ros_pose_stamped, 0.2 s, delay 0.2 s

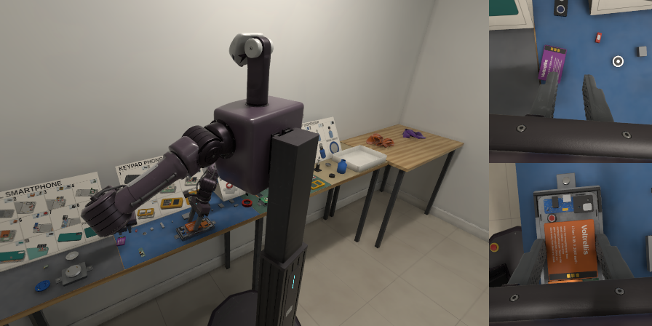R 331 96 842, 10 41 -91, 97 -24 0, 55. L 471 350 874, 38 -18 -91, -41 -91 0, 27. Base. Camera -496 679 1667, 59 -67 -45, -74 -67 2
right_pose: {position: {x: 0.3309, y: 0.0963, z: 0.8418}, orientation: {x: -0.770, y: -0.600, z: -0.170, w: 0.135}}
right_gripper: {position: 0.0552}
left_pose: {position: {x: 0.4715, y: 0.3498, z: 0.8741}, orientation: {x: 0.954, y: -0.206, z: 0.211, w: 0.047}}
left_gripper: {position: 0.0272}
base: {forward: 0.0000, left: 0.0000, turn_left: 0.000}

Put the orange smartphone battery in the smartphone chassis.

right_pose: {position: {x: 0.3302, y: 0.0954, z: 0.8366}, orientation: {x: -0.773, y: -0.597, z: -0.170, w: 0.134}}
right_gripper: {position: 0.0517}
left_pose: {position: {x: 0.4713, y: 0.3498, z: 0.8741}, orientation: {x: 0.954, y: -0.206, z: 0.211, w: 0.047}}
